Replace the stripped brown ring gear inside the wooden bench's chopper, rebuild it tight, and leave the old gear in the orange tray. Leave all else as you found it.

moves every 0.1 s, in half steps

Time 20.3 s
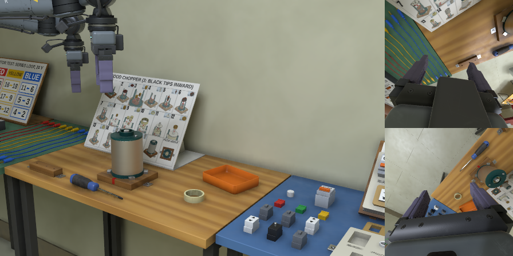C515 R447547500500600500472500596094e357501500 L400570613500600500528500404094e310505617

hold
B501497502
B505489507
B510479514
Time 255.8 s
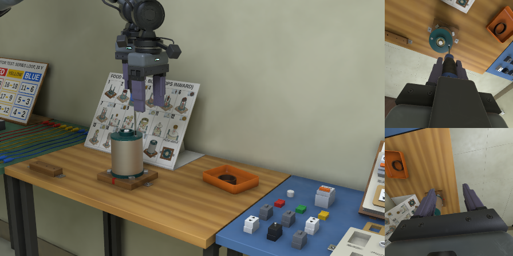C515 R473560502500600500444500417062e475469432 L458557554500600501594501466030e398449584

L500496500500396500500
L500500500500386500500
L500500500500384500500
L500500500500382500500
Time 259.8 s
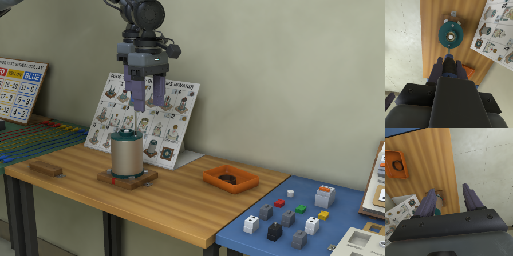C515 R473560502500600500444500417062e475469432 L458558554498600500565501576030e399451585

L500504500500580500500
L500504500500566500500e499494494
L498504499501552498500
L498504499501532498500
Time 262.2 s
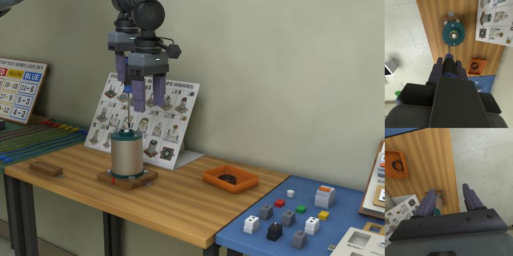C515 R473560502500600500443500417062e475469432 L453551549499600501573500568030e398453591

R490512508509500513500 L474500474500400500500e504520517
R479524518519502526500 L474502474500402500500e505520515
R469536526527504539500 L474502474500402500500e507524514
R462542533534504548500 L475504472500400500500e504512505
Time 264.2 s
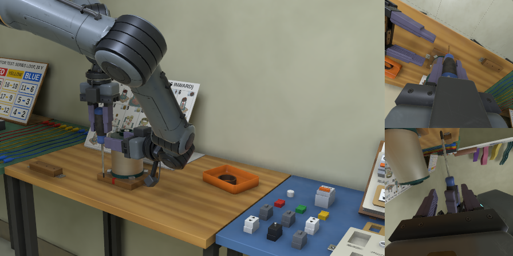C515 R447587526423507564436500423056e473519429 L438583533500600500405500532030e408480592

R452506534
R451506535 L500500500500498500500
R460504529
R473502521
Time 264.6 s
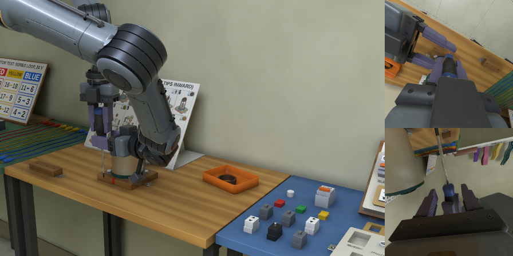C515 R437588533423507563436500423056e473522433 L437583533500600500405500531030e408481592

R486502510
hold
hold
R500500500500500500460
R500500500500500500460
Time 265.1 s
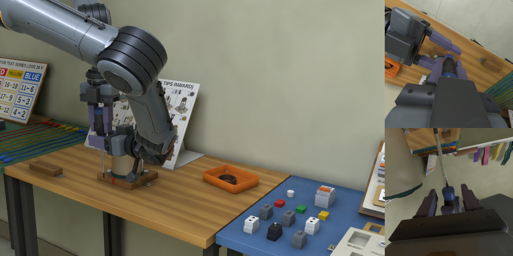C515 R435588535423507563436500423056e473523433 L438583533500600500405500531030e408481592

R500500500500500500460
hold
R500500500500500500460
R500500500500500500471
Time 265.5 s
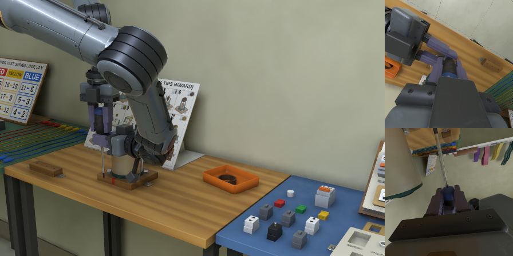C515 R435588535423507563436500423027e473523433 L438583533500600500405500531030e408481592

hold
hold
L500500500500500500526
hold
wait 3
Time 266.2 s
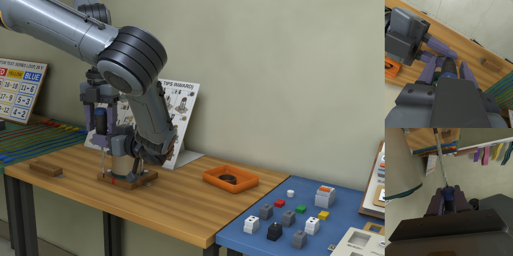C515 R435588535423507563436500423027e473523433 L438583533500600500405500531056e408481592

hold
L500486500
L500462500
L502438501
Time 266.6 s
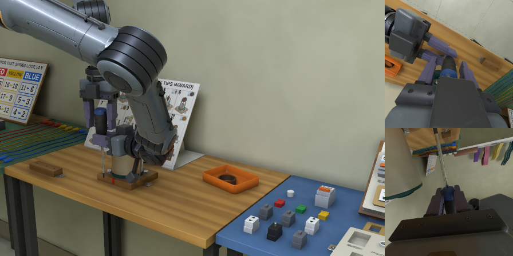C515 R435588534423507563436500423027e473523433 L437579533500600500405500531056e407478593

L501416503e483444508
R499504502494500494500 L490412515e474440519
R494514501485498483500e515470507 L476422534e464446538
R490522505474498469500 L460442555e450438549
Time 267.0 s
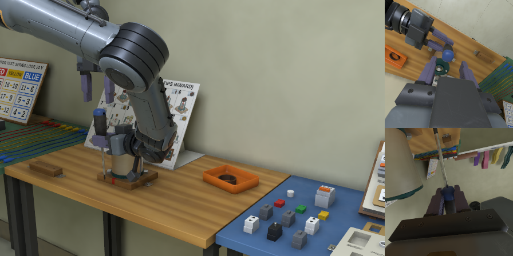C515 R435590535423515563437500423027e475520434 L435561537501600500405501531056e401466598

R486530507468498458500 L450460570e442448561
R485536505462496452500 L446470577e438468572
R487536501460496451500 L446472577e433478571
R488534500461498449500 L445472579e428482568
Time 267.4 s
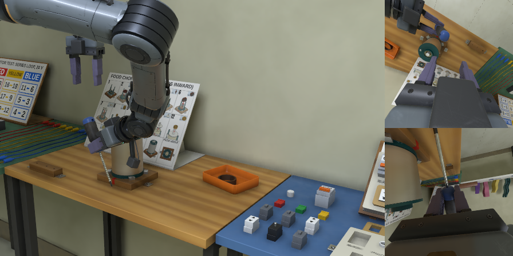C515 R432597536435556551438500421027e479510439 L424553553501600500405501531056e387457613

R490532501461498449500 L443472578e422484566
R490534501460496451500 L450476568e427488555
R493536500461496449500 L463482555e439492539
R494540498462498447500 L476490534
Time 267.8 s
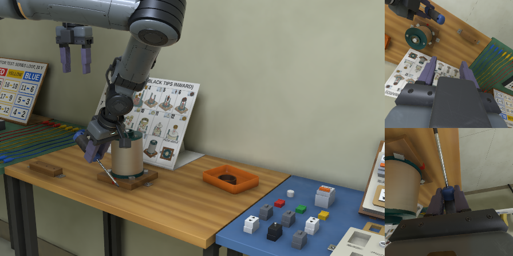C515 R430605535462588528440500420027e483504458 L413548568501600500405501531056e371455625

R494544498461498449500 L490496512
R494552501465498454500
R493562503473498461500
R493566500483500475500 L500500500
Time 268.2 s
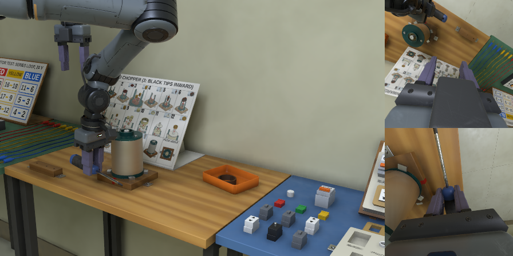C515 R429617535495600503442500419027e477506490 L412547570500600500405500531056e370455626

R496562500e474536545
R501548498e485528516
R503530499500500500500
R498518499500500500523
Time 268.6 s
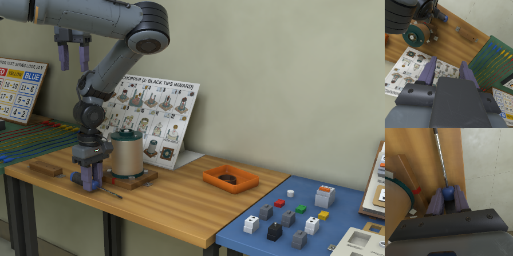C515 R429627535500600500442500419027e473513496 L412547570500600500405500531056e369454626

hold
R499500502
hold
hold
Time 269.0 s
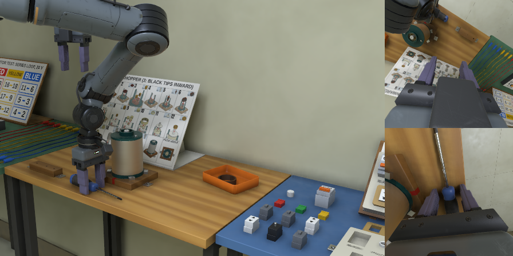C515 R428628535500600500442500419050e473513496 L412547570500600500405500531056e369455626

hold
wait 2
R500472500
R501440498
R512418493
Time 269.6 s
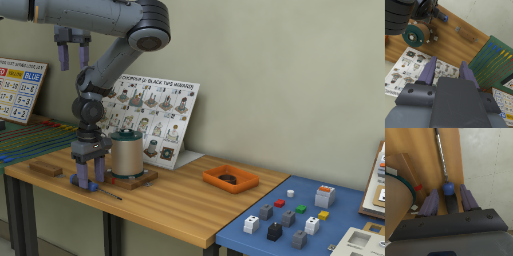C515 R428622535500600501442500419050e474509495 L412547570500600500405500531056e369455626

R522408483e523426472
R542414468e526426448
R561426456
R571434448
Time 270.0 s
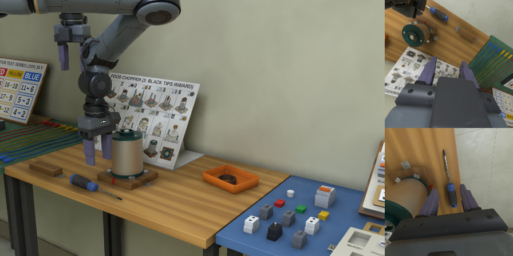C515 R437603529500600501442501419050e480494483 L412547570500600500405500531056e369454626

R569440447
R557450456
R542462468
R522480483
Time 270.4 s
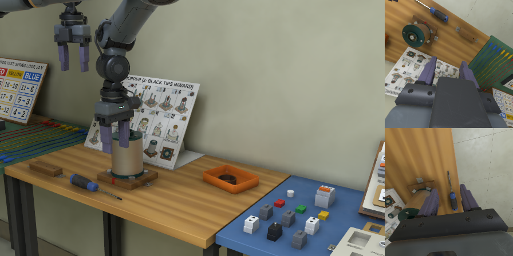C515 R450591519500600501442500419050e483485464 L412547570500600500405500531056e370454626

R508494495
hold
hold
hold
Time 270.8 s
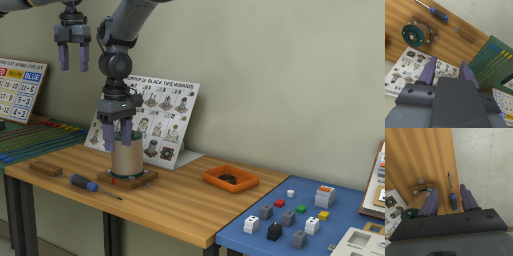C515 R451591519500600500442500419050e483484463 L412547570500600500405500531056e370454626

hold
hold
hold
hold
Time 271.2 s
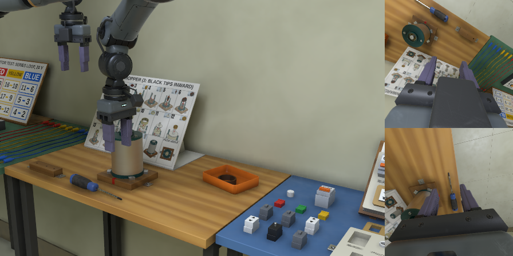C515 R451591519500600500442500419050e483484463 L412547570500600500405500531056e370454626

hold
hold
hold
hold
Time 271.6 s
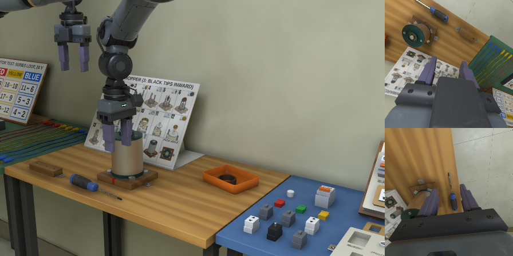C515 R451591519500600500442500419050e483484463 L412547570500600500405500531056e370454626

done
